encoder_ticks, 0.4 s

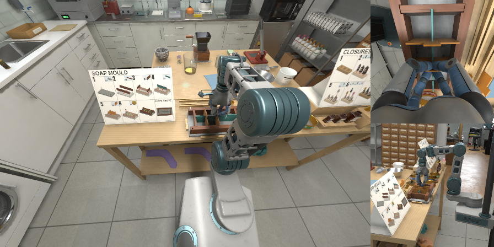R joints -13 0 -12 120 10 72 37, 482 67 101, 0 -6 -100, 83 -56 3, 5, tips 0 -11 157, 11 0 157, 0 14 156, -14 0 157. Torso joints 521. Base. Camera 13 174 605, 59 9 -80, 15 -99 0
1903,2050,1916,3412,2165,2871,2468,5,0,-11,157,11,0,157,0,14,156,-14,0,157,521,0,0,2048

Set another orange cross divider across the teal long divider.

1904,2055,1921,3432,2148,2845,2479,0,1,-3,153,3,0,152,2,6,152,-6,0,153,521,0,0,2048
